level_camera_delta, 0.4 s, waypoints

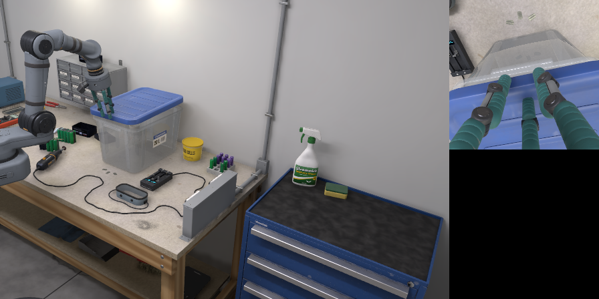R -465 724 1759, 16 97 17, -99 16 3, 34. Base. Camera 956, 3 44 90, 100 -8 0

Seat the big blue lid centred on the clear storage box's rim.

R502519500502500499491 B500500500
